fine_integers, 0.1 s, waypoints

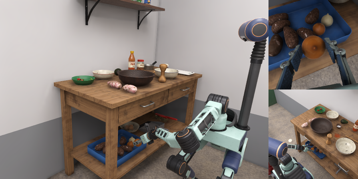R 131 -490 154, -23 -72 -66, -97 19 13, 61. Camera 1186 296 946, -75 -61 -28, -64 77 5
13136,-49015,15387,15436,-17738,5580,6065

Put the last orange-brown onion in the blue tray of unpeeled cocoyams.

7622,-53176,12715,13004,-20536,6668,5087
